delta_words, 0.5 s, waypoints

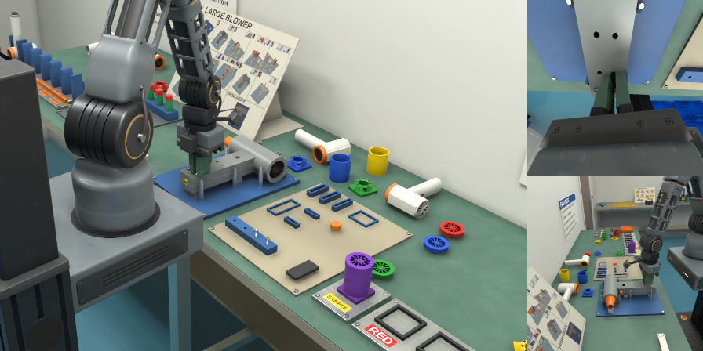R -113 713 1338, 0 100 0, 80 0 -60, 7. Base. Camera 787, 2 48 88, 100 -4 0

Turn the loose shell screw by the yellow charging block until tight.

R right 4 near 7 cw 34 close 7 B500500500
